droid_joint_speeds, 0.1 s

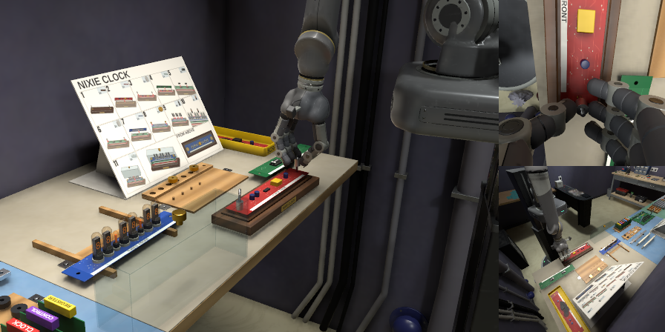R joints 28 35 2 140 -21 -1 10, 383 -150 85, 10 -2 -99, 96 -25 10, 12, tips 0 -19 176, 30 15 177, 0 17 179, -30 15 177. Torso joints 890. Base. Camera 135 1078 541, 27 -89 -36, -95 -30 3

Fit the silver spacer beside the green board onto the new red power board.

[-0.07, 0.16, -0.08, -0.04, 0.05, -0.14, 0.03, 1.00, 0.000, 0.000, 0.000, 0.000, 0.000, 0.000, 0.000, 0.000, 0.000, 0.000, 0.000, 0.000, 0.000, 0.000, 0.000, 0.00]
